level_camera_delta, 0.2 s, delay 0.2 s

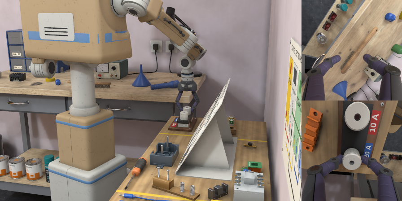R 170 509 1742, 0 100 0, -98 0 20, 31, tips 0 -24 145, 0 24 146. L -398 358 2004, -2 82 57, -47 -51 72, 49, tips 0 33 146, 0 -32 147. Base. Camera 578, 0 26 97, 100 2 0

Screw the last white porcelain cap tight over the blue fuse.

R501500500500603500485t500529486i500456475 L500500500500500500501t500500500i500500500 B500500500
